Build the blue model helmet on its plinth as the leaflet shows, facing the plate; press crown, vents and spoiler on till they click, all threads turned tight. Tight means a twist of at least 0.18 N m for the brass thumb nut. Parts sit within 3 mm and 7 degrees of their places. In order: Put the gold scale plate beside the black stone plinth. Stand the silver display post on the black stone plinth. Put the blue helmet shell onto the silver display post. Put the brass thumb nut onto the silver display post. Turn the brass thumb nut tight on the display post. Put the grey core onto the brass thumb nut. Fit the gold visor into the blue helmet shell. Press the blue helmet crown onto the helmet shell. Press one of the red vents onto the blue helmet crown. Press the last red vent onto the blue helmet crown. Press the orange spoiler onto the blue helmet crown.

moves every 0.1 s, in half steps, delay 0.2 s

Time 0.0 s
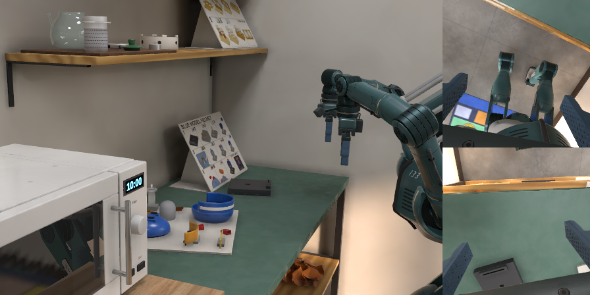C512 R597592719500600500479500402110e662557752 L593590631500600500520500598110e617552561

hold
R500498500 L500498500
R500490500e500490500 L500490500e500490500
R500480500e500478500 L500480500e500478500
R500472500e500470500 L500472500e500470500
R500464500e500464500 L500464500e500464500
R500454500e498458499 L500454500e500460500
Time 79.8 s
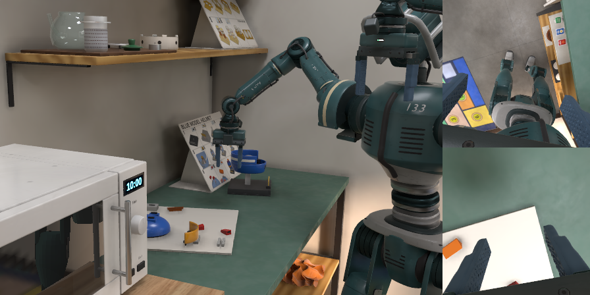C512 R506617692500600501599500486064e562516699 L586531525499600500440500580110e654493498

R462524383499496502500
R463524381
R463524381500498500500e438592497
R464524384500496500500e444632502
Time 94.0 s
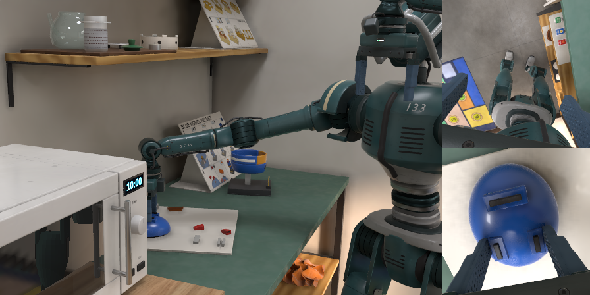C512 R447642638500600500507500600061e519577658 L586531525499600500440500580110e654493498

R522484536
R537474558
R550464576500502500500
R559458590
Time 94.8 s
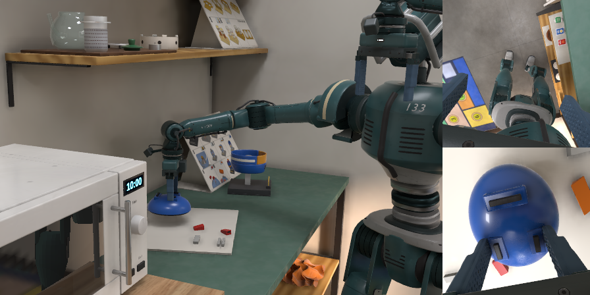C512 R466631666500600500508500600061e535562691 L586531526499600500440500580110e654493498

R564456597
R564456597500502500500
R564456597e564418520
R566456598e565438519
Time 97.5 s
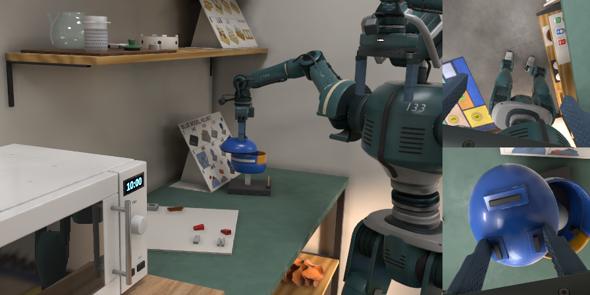C512 R520601750500600500512500599061e580525708 L586531525499600500440500580110e654493498

R533500545
R539502555
R536506551
R529510543
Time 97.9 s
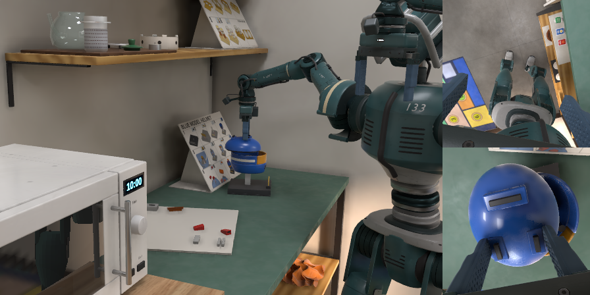C512 R527601759500600500512500599061e581528710 L586531525499600500440500580110e654493498

R516514525
R505518507
R500516500
R500514500
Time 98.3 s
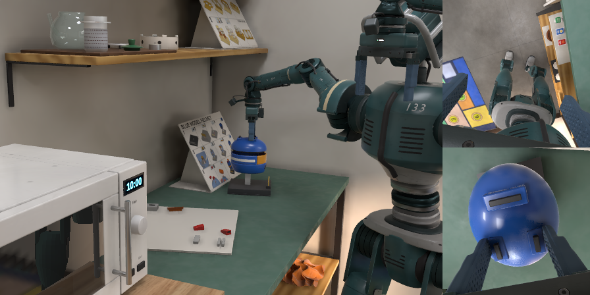C512 R531604765501600501512499599061e580532711 L586531526499600500440500580110e654493498

R500514500
R500514500
hold
R498508499
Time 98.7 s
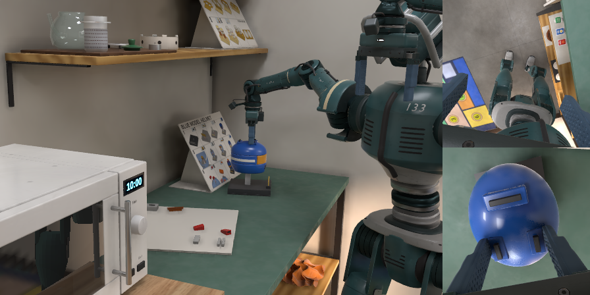C512 R531607765501600501512499599061e580533711 L586531525499600500440500580110e654493498

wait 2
R498510499
R498514499
R498518499
R498520499
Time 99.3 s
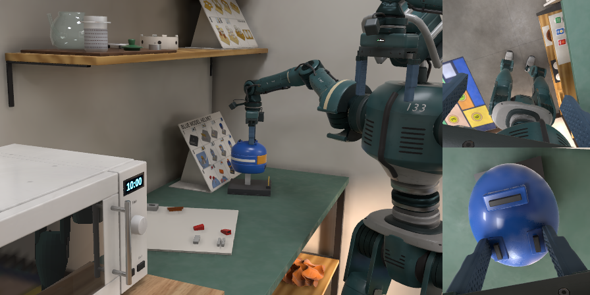C512 R531607765500600501512499599061e580534711 L586531525499600500440499580110e654493498

R498524499
R496526500
R496528500
R496526500
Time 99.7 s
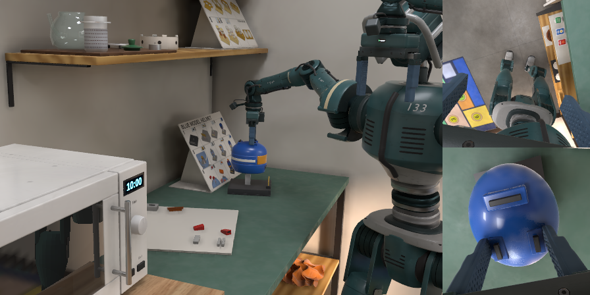C512 R532607765500600501513499599061e580534711 L586531525499600500440499580110e654493498

R496520500
R496512500
R496504500
R498498499
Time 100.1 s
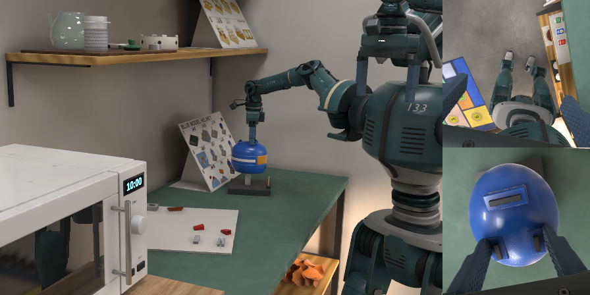C512 R531607765500600501513499599061e580534711 L586531525499600500440499580110e654493498

R498494499
R498490499
R500490500
hold
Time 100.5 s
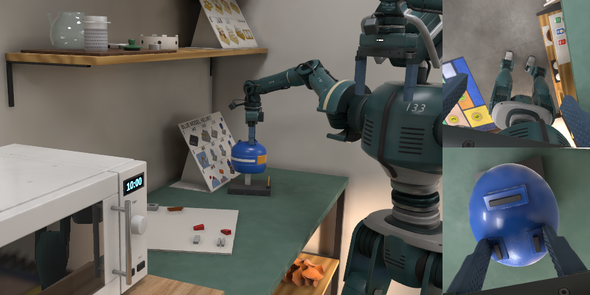C512 R531607765501600501512499599061e580533711 L586531526499600500440500580110e654493498

R501496498
hold
hold
R500500500500498500500
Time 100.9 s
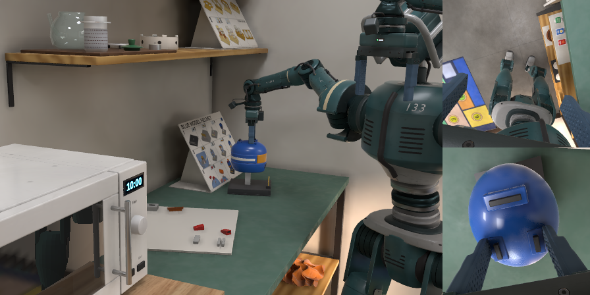C512 R531606765501600501512499599061e580533711 L586531526499600500440500580110e654493498

R500504500500496500500
R500506500
R500504500
hold
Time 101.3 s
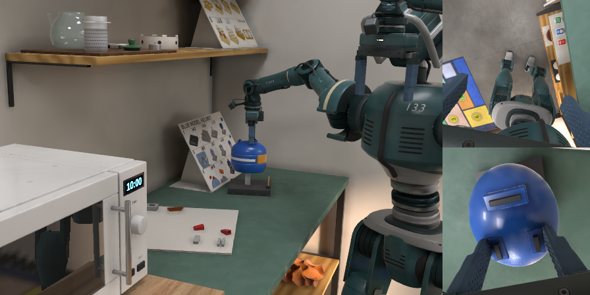C512 R531607765501600501510499599061e580533711 L586531526499600500440500580110e654493498

hold
hold
R500502500500500500513
hold
R500500500
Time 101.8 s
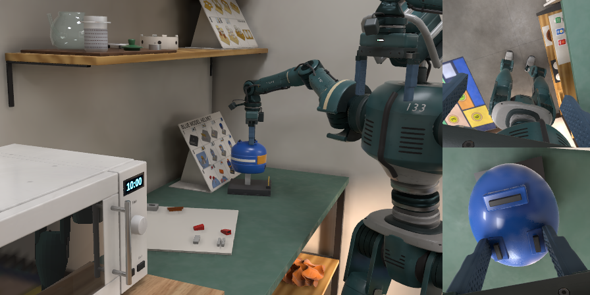C512 R531607765501600501510499599061e580533711 L586531525499600500440500580110e654493498

R500496500
R500478500
R499460493
R494458465500506500500
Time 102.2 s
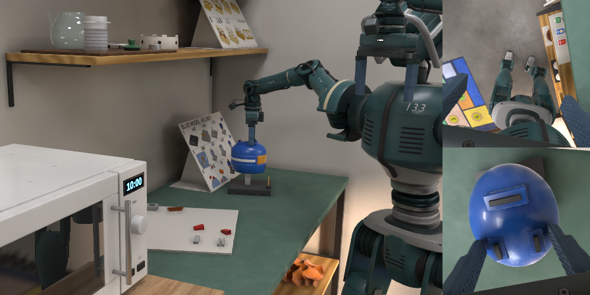C512 R531606765501600501510499599074e580532711 L586531525499600500440500580110e654493498

R485470433500514500500
R480498406500518500500
R477526390500520500500e522462484
R476540383500522500500
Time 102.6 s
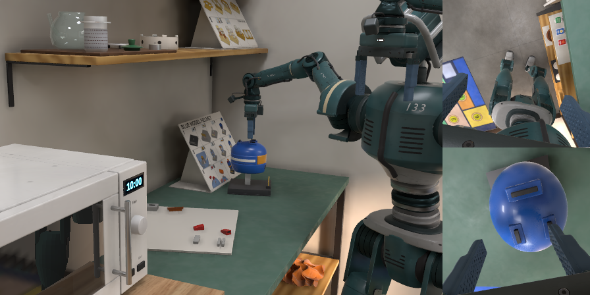C512 R529599755501600501518499598074e585522708 L586531525499600500440500580110e654493498

R474542382500524500500
R475540380499524502500
R475540380499522502500
R474540382500522500500
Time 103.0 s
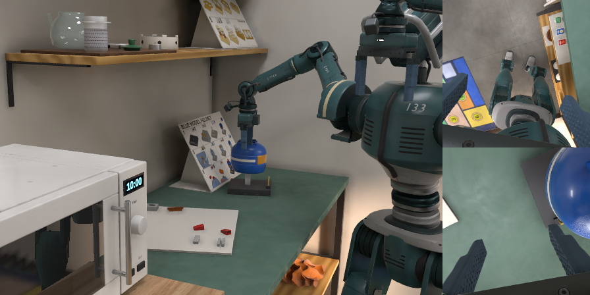C512 R523608728501600501534499594074e583515704 L586531526499600500440500580110e654493498

R475542380498524499500
R475540380497524501500e446494483
R475540380499522502500e438500481
R474540382500522500500e428506478
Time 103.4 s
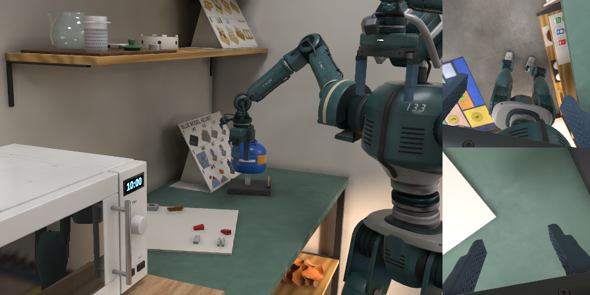C512 R518616702501600501550499587074e572511699 L586531525499600500440500580110e654493498

R474540382499524502500e424514478
R475540380499524502500e424524478
R475540380499524502500e424540480
R475540380499524502500e428560487
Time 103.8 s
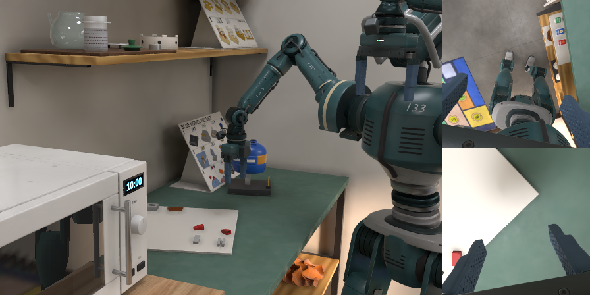C512 R513625675500600500564500577074e555514694 L586531525499600500440500580110e654493498

R475540385499524502500e436580498
R477544395499522502500
R480546410499518502500
R486542445499512502500
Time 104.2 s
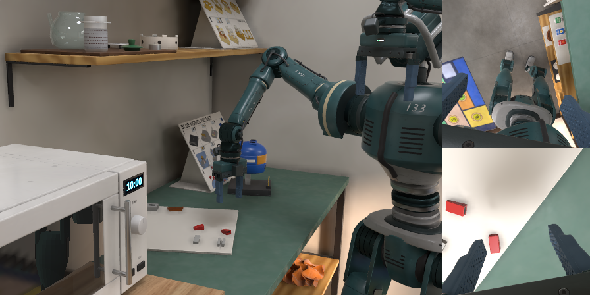C512 R508635649501600500576500565074e540532693 L586531525499600500440500580110e654493498

R493538476499508502500
R496524491
hold
hold
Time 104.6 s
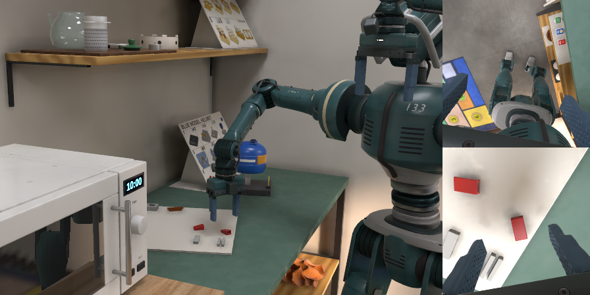C512 R506644638500600500581500558074e539554696 L586531526499600500440500580110e654493498

hold
R505514498500500500462
R510528498
R509534500
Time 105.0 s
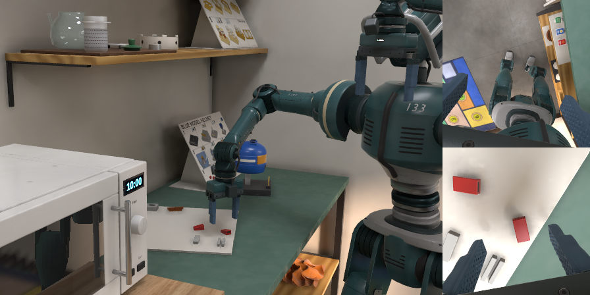C512 R506644638500600500581500558074e539555696 L586531525499600500440500580110e654493498

R504532500
R502528501
R500520500
R500510500
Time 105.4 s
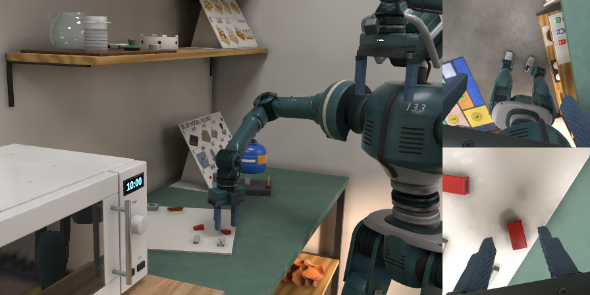C512 R507651638500600500581500558042e541563696 L586531525499600500440500580110e654493498

R500502500
R500500500
hold
R500500500500500500464
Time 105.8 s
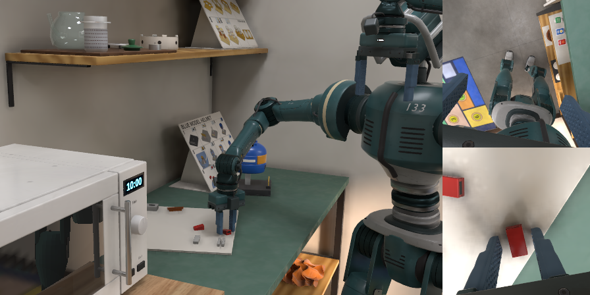C512 R507653638500600500581500558036e541565696 L586531525499600500440500580110e654493498

R500502500
R501504503
hold
hold
hold
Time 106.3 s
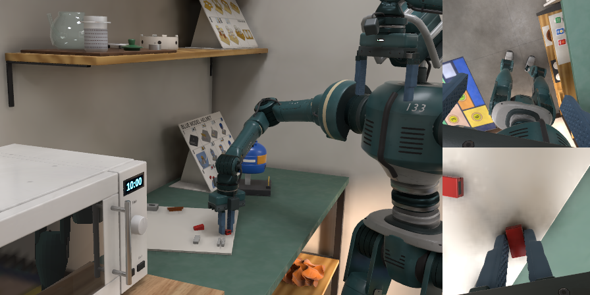C512 R507654638500600500581500558017e541565696 L586531525499600500440500580110e654493498

R501500503
R506492519500496500500
R510482537500492500500
R514472555500488500500
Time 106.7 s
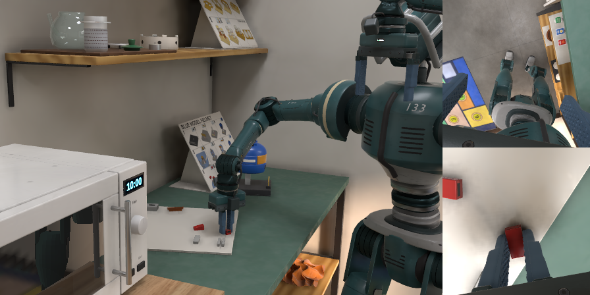C512 R508653640500600500581500559017e541560696 L586531525499600500440500580110e654493498

R517464570501486498500
R522456586501482498500
R525448602498480499500
R526446609498480499500
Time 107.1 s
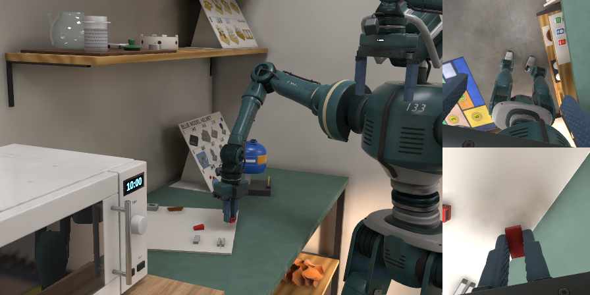C512 R512645656500600500574500568017e538528689 L586531525499600500440500580110e654493498

R528446614501480498500
R530448613501478498500
R530448611501478498500
R530448611501478498500
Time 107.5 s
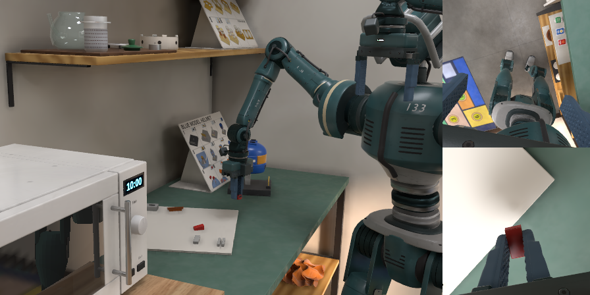C512 R517633681499600500563501578017e553513692 L586531525499600500440500580110e654493498

R529446613501478498500e592492535
R529446613501478498500
R529448613501478498500
R528448610500478500500
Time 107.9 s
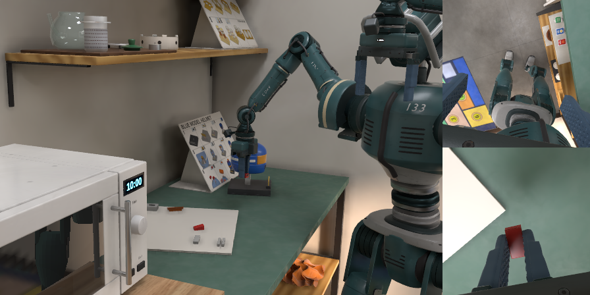C512 R523621706499600500549500587017e573510699 L586531525499600500440500580110e654493498

R528446610500478500500
R528446610501478498500
R527446612501478498500
R527446612500478500500
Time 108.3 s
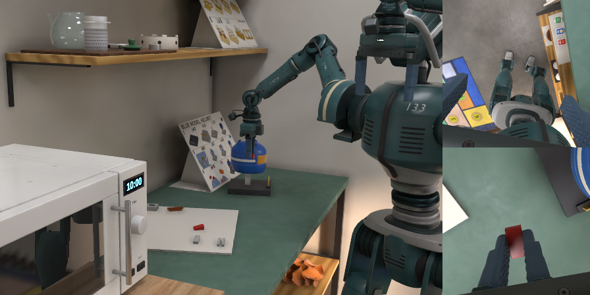C512 R529609730500600500534500594017e586513703 L586531525499600500440500580110e654493498

R527446612500478500500
R526454604500480500500
R523464598502480501500
R518486577502484501500
